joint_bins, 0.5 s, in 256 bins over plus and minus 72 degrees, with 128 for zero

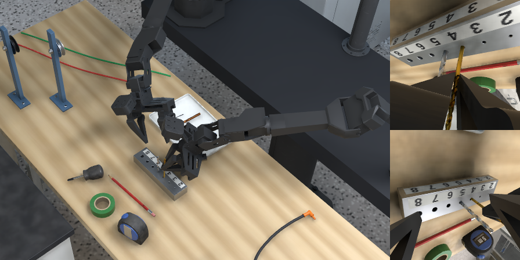R joints 33 44 54 27 55 3, 561 -59 81, 20 57 -80, -38 80 47, 66. L joints 40 48 51 2 37 -5, 594 17 69, 52 -46 -72, 68 73 2, 3. Camera 1212 763 1383, -44 -46 -77, -75 66 3

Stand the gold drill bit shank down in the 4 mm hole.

128 128 128 128 128 128 255 128 129 127 128 128 128 0
